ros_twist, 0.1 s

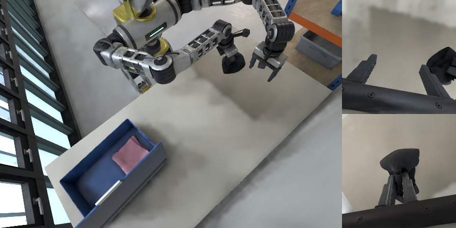R 364 237 124, 14 35 -93, 93 -36 0, 14. L 530 221 182, -1 0 -100, -100 -1 1, 85. Base. Camera 724 -338 883, -39 19 -90, 63 77 -11

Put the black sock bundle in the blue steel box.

right_twist: {linear: {x: 0.078, y: -0.211, z: 0.165}, angular: {x: -0.07, y: 0.00, z: -0.35}}
right_gripper: {position: 0.008}
left_twist: {linear: {x: 0.000, y: 0.000, z: 0.000}, angular: {x: 0.00, y: 0.00, z: 0.00}}
left_gripper: {position: 0.085}
cmd_vel: {linear: {x: 0.000, y: 0.000}, angular: {z: 0.00}}
